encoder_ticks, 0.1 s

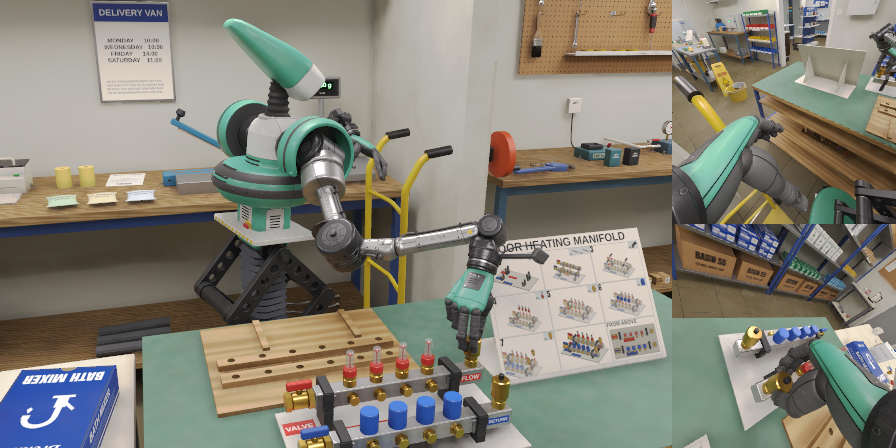R joints -31 49 70 80 12 -113 92, 40 -778 135, 0 -1 -100, -91 -41 1, 24, tips 14 27 124, 24 65 125, 7 66 125, -10 43 56, -22 42 51. L joints 45 45 -33 129 89 -76 27, 336 22 263, -39 -38 -84, -66 75 -3, 96, tips 15 12 123, 21 -106 124, 4 -106 125, -13 -107 122, -28 -104 102. Torso joints 295. Base. Camera -765 -1533 724, 51 80 -31, 84 -54 1
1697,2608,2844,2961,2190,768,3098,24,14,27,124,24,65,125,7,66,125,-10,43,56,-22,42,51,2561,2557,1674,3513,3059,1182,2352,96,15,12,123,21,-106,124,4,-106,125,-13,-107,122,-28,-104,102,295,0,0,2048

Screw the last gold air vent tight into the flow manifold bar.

1694,2610,2846,2959,2192,770,3087,9,16,43,119,23,57,123,6,57,122,-10,43,56,-22,42,51,2561,2557,1674,3513,3059,1182,2352,96,15,12,123,21,-106,124,4,-106,125,-13,-107,122,-28,-104,102,295,0,0,2048
